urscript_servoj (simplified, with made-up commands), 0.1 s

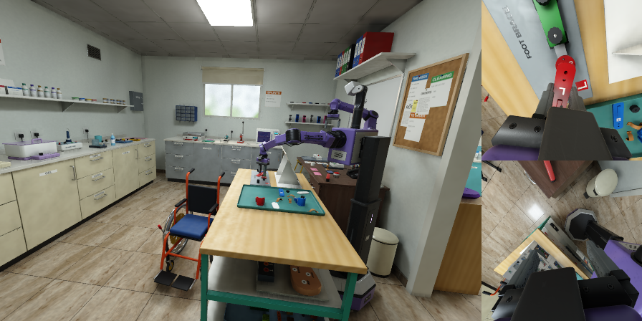R joints 155 52 64 112 90 128 -100, 362 -200 461, 0 0 -100, -94 -35 0, 94. L joints 113 78 46 92 -62 -81 -32, 467 489 86, 0 -1 -100, -92 -39 0, 31. Torso joints 824. Base. Camera -721 1503 523, 81 -55 -22, -55 -83 5
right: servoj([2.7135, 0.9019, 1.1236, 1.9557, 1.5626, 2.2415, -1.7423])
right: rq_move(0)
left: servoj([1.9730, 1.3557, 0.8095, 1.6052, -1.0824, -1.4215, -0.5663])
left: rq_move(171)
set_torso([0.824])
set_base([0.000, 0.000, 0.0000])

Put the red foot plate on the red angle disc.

right: servoj([2.7134, 0.9026, 1.1230, 1.9556, 1.5623, 2.2418, -1.7432])
left: servoj([1.9726, 1.3553, 0.8090, 1.6083, -1.0869, -1.4175, -0.5712])
left: rq_move(254)
